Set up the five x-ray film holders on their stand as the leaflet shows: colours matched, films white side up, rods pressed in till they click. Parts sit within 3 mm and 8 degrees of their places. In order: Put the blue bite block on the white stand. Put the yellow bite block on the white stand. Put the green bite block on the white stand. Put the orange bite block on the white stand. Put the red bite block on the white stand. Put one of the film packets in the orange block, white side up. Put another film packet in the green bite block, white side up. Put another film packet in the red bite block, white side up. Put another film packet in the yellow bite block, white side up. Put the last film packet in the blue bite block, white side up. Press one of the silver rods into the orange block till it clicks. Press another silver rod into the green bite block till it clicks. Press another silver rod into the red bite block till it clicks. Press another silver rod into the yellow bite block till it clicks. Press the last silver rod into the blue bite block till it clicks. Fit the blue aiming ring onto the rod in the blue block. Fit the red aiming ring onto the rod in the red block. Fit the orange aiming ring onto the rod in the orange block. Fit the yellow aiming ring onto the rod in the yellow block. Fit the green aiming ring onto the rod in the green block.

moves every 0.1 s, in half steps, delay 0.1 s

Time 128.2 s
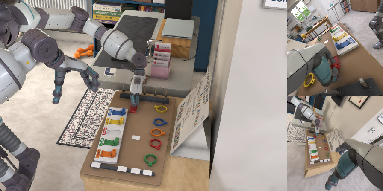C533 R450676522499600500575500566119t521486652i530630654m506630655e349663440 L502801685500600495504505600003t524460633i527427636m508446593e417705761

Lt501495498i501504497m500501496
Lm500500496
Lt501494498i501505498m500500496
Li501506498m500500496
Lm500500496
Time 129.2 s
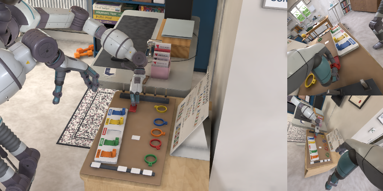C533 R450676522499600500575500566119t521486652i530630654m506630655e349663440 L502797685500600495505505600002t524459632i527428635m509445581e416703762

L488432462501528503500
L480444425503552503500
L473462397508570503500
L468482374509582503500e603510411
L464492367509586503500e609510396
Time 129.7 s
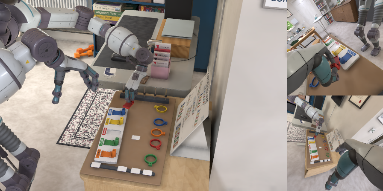C533 R450676522499600500575500566119t521486652i530630654m506630655e349664440 L496784665498600500550501587002t524459632i527428635m509445580e430702752

L461498363510588501500
L460500365511588500500
L461502370510586497500
L463504377510582497500
L467512395508570496500
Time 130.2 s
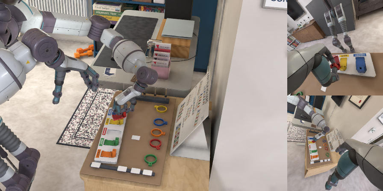C533 R450676522499600500575500566119t521486652i530630654m506630655e349664440 L487785633503600507596495529002t524459632i527428635m509445580e454705722

L474520417505556498500
L481532445504538499500
L490534467503520499500
L496532488
L499524497
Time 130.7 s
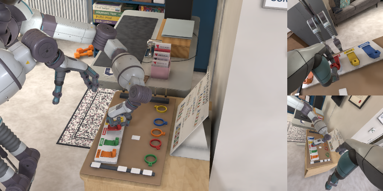C533 R450676522499600500575500566119t521486652i530630654m506630655e349664440 L483792620507599509600493499002t524459632i527428635m509445580e460709705

L500514500
hold
hold
hold
L497508501
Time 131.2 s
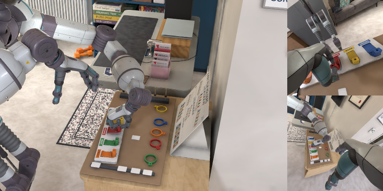C533 R450676522499600500575500566119t521486652i530630654m506630655e349663440 L483794620507599509600493499002t524459632i527428635m509445580e460709705

L497514501498498499500
L499514502t502495499m500499499
L500508500
L497504497
L495502496499500502500
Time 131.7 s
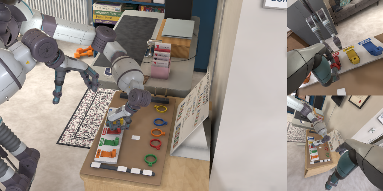C533 R450676522499600500575500566119t521486652i530630654m506630655e349663440 L483796620507599508600493500003t525459633i527428635m509444579e459711705

L498502499495500507500
L502506501492500512500
L503510503489500513500
L503510503489500513500
L503510503492500510500
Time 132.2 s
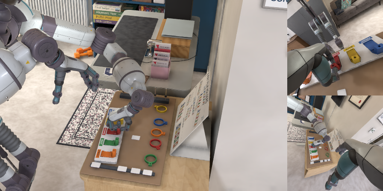C533 R450676522499600500575500566119t521486652i530630654m506630655e349663440 L483798620498600501600502500003t525460633i527428635m509444579e458713706

L503510503495500507500t501496499i501504498
L501506503497500503500t500498499i500501499
Lt500501500i500499500
L500502500
Lt500501500i500499500
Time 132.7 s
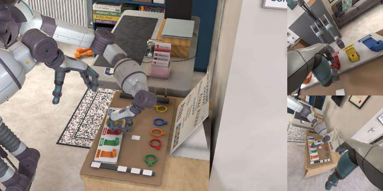C533 R450676522499600500575500566119t521486652i530630654m506630655e349663440 L483799620495600498600505500005t525461633i527427635m509444579e458715705

Lt500501500i500499500
Lt500503500i499497500
Lt500506501i499493500m500501504
Lt500504500i499494500m500502509
Lt500501500m500502509
Lt500498500m500500507
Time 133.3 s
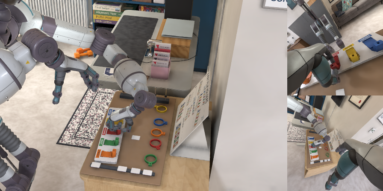C533 R450676522499600500575500566119t521486652i530630654m506630655e349663440 L483799620495600498600505500012t525466633i526420635m509446587e457715705

Lm500500505
Lm500500504
hold
hold
L502478501e506482502
L504458499500496500500
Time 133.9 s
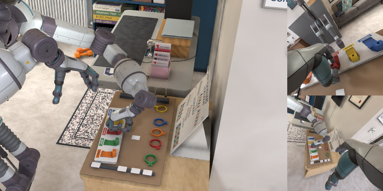C533 R450676522499600500575500566119t521486652i530630654m506630655e349663440 L483799620495600498600505500011t525464634i526419635m509446593e458714706

L513452498500482500500
L518468498500464500500t500502500i500498500
L534476495500442500500t499505500i499496500
L544482494501424498500i499496500
L551488493501414498500t500503500
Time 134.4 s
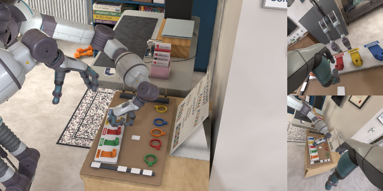C533 R450676522500600500575500566119t521486652i530630654m506630655e348663440 L488789619496600498595505530015t524467633i526416636m509446593e456711713

L555494494499412497500
L554500491499410497500
L554502491499410497500
L552504491499416497500
L545508493499428497500
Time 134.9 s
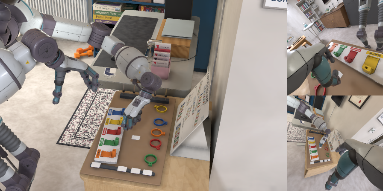C533 R450676522500600501575500566119t521486652i530630654m506630655e348663440 L502788617499600498546502589018t524469633i525415636m509446593e449712724

L534512495499444497500e486496527
L522516497499460497500
L513522498499478497500
L507528498
L503522499
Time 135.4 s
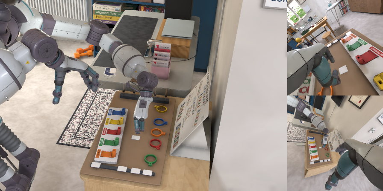C533 R450676522500600500575500566119t521486652i530630654m506630655e349663440 L509792616500600499510501599018t524469633i525415636m509446593e447712727

hold
hold
hold
hold
L498504499
L496508501500498500500
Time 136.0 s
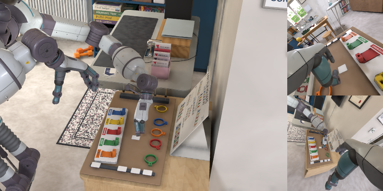C533 R450676522500600500575500566119t521486652i530630654m506630655e349663440 L509794615500600498510502599018t524469633i525415636m509446593e447713727

L494510500
L494510500
L494510500
L491510501
L493510502
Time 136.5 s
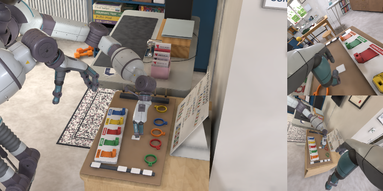C533 R450676522499600500575500566119t521486652i530630654m506630655e349663440 L507797616500600498509502600018t524469633i525415636m509446593e446714727

L494510500
L494510500
L494510500
L494510500
L494510500
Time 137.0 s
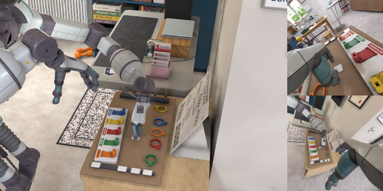C533 R450676522499600500575500566119t521486652i530630654m506630655e349663440 L506800616500600498509502600018t524469633i525415636m509446593e445715727

L496512501498500499500
L497512501
L498512499
L498512499
L500510500
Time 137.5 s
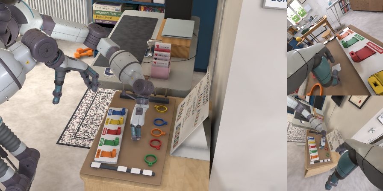C533 R450676522499600500575500566119t521486652i530630654m506630655e349663440 L505803616501600497509503600018t524469633i525415636m509446593e445717727

L500508500
L500506500
L500508500
L500508500
L500508500
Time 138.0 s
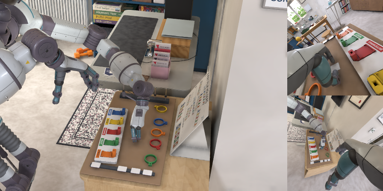C533 R450676522499600500575500566119t521486652i530630654m506630655e349663440 L505805616501600497509503600018t524469633i525415636m509446593e444718727

L500506500
L500506500
L500500500
hold
hold
hold
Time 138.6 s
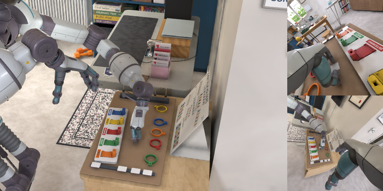C533 R450676522499600500575500566119t521486652i530630654m506630655e349663440 L505805616501600497509503600018t524469633i525415635m509446593e444718727

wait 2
L502502501
L503504503502500501500t500498500i500502500
Lt500495500i501505500
hold
Li501505500
Li500505500
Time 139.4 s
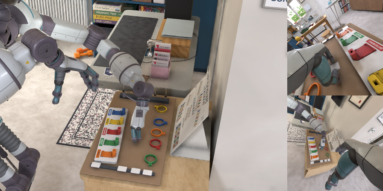C533 R450676522500600500575500566119t521486652i530630654m506630655e349663440 L505805616500600498509502600012t524465633i526418635m509446593e445718726

Lt500502499i500501499
Lt500499498i500503498m500500497
Lm500501496
Li500503500m500500496
Lm500500496
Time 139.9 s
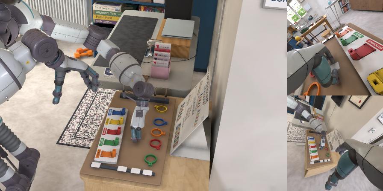C533 R450676522499600500575500566119t521486652i530630654m506630655e349663440 L505805616500600498509502600012t524465633i526419635m509446589e445718727

Lm500500496
Lt500498499m500500496
hold
L500500500m500499497
L500480500
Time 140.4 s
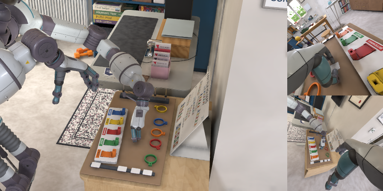C533 R450676522500600500575500566119t521486652i530630654m506630655e349663440 L505805616500600498509502600012t524465633i526420635m509446583e445718727

L497454497
L483428481501498498500t500497499i501504498m500499498
L463424461501496496500
L440446436505496493500
L421478417505494493500
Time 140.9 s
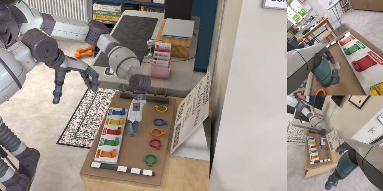C533 R450676522499600500575500566119t521486652i530630654m506630655e349663440 L498790609503600500507500600013t524465633i526420635m509444580e446711729

L410500405505494493500
L412502406503494492500
L416500413503496492500e520516456
L425504425502496494500
L442514442502498494500e501542460
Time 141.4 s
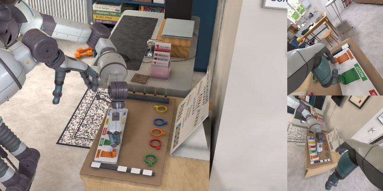C533 R450676522499600500575500566119t521486652i530630654m506630655e349664440 L477790587510599504502496600013t524465633i526420635m509444580e451715719

L458524458501498496500e486562468
L478528478e479556480
L491526490e480544491
L500516500e482530498
L499512502e484526498
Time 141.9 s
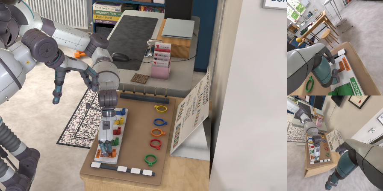C533 R450676522499600500575500566119t521486652i530630654m506630655e349664440 L471796581511599504501495600013t524465633i526420635m509444580e447727715

Le490514499
L500502500
hold
hold
L499510497e493514495
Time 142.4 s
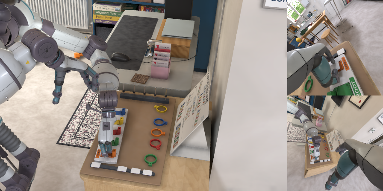C533 R450676522499600500575500566119t521486652i530630654m506630655e349663440 L471797581511599504501496600013t524465633i526420635m509444580e445729715

L498516495501500498500e487526493
L495516496e483530494
L499508497e484524497
L497504497e485522495
L495502496e485524495
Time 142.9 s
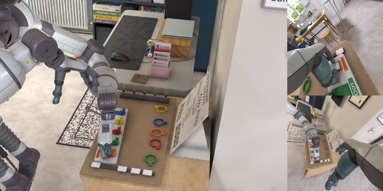C533 R450676522500600500575500566119t521486652i530630654m506630655e349663440 L471800580512599504501495600013t524465633i526420635m509444580e442735713

L497502497498500506500e484524497
L498502499494500511500e483520500
L500504500492500512500
L502504501492500512500
L503504503494500511500
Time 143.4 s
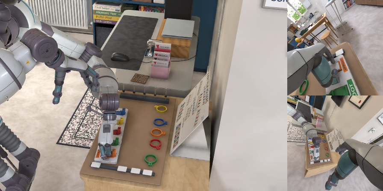C533 R450676522499600500575500566119t521486652i530630654m506630655e349663440 L470800579504600499502500600013t524466633i526420635m509444580e438739713

L505504504495500507500t501498499i500503499
Lt500499500i500501500
L502500501499500502500t499500500i500499500
L500500500t499501500
Lt500502500i500499500
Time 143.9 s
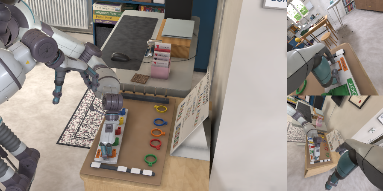C533 R450676522499600500575500566119t521486652i530630654m506630655e349663440 L471801580500600498502502600013t524466633i526419635m509444580e438739714

Li500498500m500501505
Lt501500500m500501507
Lm500501506
Lm500500505
Lm500500504
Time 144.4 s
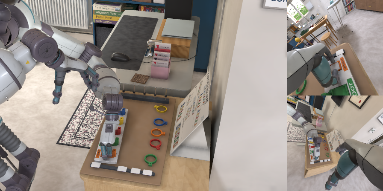C533 R450676522499600500575500566119t521486652i530630654m506630655e349663440 L471801580500600498502502600015t524467633i526417635m509446588e438739714

Lm500500504
L500496500m500500503
L500474500
L506450494t500502500i499498500
L528434474500502500500
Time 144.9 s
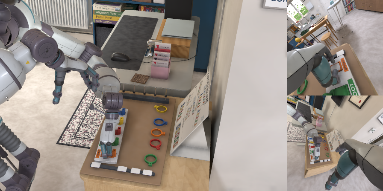C533 R450676522499600500575500566119t521486652i530630654m506630655e349663440 L471796579501600498501502600015t524467633i526417635m509446592e439738714

L554436449500506500500e552470444
L576458427500508500500i500499500e559472417
L586484418500508500500e554480400
L578506423500508500500
L564514440500506500500
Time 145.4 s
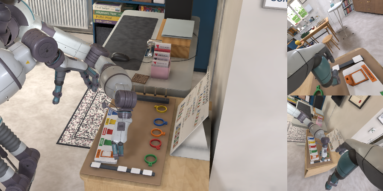C533 R450676521499600500575500566119t521486652i530630654m506630655e349663440 L489787562500600498508502600018t524469633i525415635m509446592e452732694

L538526465501504498500
L518530485
L506522496
hold
hold
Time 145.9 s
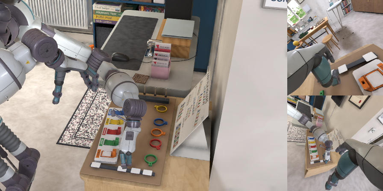C533 R450676522499600500575500566119t521486652i530630654m506630655e349663440 L494792557500600498510502600018t524469633i525415635m509446592e453733686

hold
L489516502
L480530503
L477544505
L482542502497500501500
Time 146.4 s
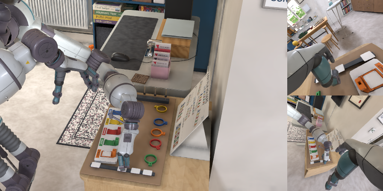C533 R450676522499600500575500566119t521486652i530630654m506630655e349663440 L491797558501600498510502600018t524469633i525415635m509446592e451736687

L489540502
L496530501
hold
hold
L500500500
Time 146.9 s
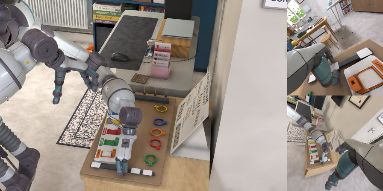C533 R450676522500600500575500566119t521486652i530630654m506630655e349663440 L490803558500600497510503599018t524469633i525415635m509446592e449739687

Lt500496500i500503500
Lt500495500i501505500
hold
Li501505500
Lt500502500i500501500
Lt500500499i500502499m500500498
Lt500499499m500501496
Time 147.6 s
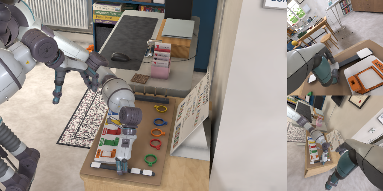C533 R450676522499600500575500566119t521486652i530630654m506630655e349663440 L490803558500600497510503599012t524466633i526420635m509446592e449739687

Lt500497499i500503499
Lt500497499m500500496
Lm500500496
Lt500497499i500504499m500500496
L500488500m500500496
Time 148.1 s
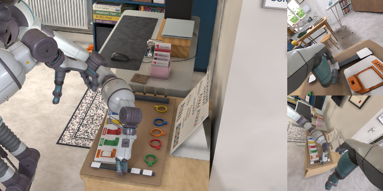C533 R450676522499600500575500566119t521486652i530630654m506630655e349663440 L490803558500600497510503599011t524465633i526420635m509446586e449739687

L500466500m500500497
L495442515501500498500m500499497
L484430541501498496500e511466555
L472436573504496495500
L462458597505494493500
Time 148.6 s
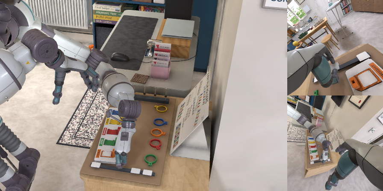C533 R450676521499600501575500566119t521486652i530630654m506630655e349663440 L488792563502600498509502600011t524465633i526421635m509445581e450733697

L455482611505494493500
L453496615505494493500
L455506609505496493500e450486605
L461514599504496495500e450484593
L468524580503496497500e456490571
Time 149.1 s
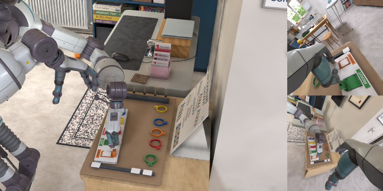C533 R450676522500600501575500566119t521486652i530630654m506630655e348663440 L477788591510599501504498600011t524465633i526421635m509445581e438730725

L476536555503498499500
L487538531503500499500
L497532514
L499522502502500501500
L500514500
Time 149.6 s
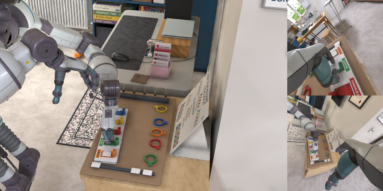C533 R450676522500600500575500566119t521486652i530630654m506630655e349663440 L473796602512599503502497600011t524465633i526421635m509445581e432732731

hold
hold
hold
L501508496
L502516494500498500500
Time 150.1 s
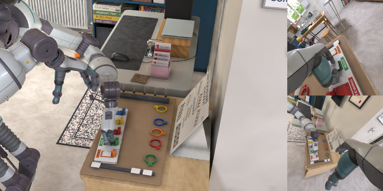C533 R450676522500600500575500566119t521486652i530630654m506630655e349663440 L473798601511599503502496600011t524465633i526421635m509445581e432732731

L501516496
L501508498
L498504499
L495502496
L495502496496500505500
